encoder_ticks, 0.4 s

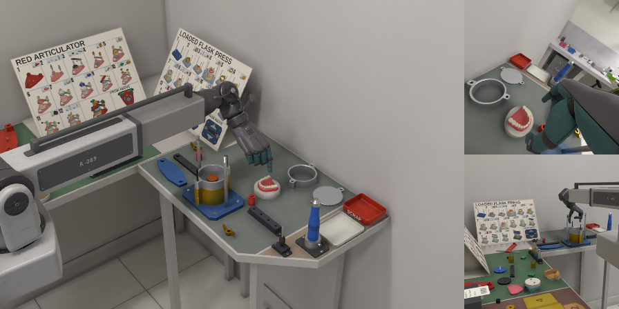R joints -9 86 197 -37 -82 101, 772 2 956, 16 2 -99, 8 -100 -1, 42, tips 15 6 122, 15 89 122, 6 36 87, -8 31 78, -18 32 70. Torso joints 695. Base. Camera -122 -1188 2029, 45 68 -57, 83 -56 -1
1945,3031,197,1622,1109,3199,42,15,6,122,15,89,122,6,36,87,-8,31,78,-18,32,70,695,0,0,2048

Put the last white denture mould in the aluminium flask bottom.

1952,2993,242,1613,1086,3332,42,15,6,122,15,90,122,6,37,87,-8,31,77,-18,32,70,695,0,0,2048
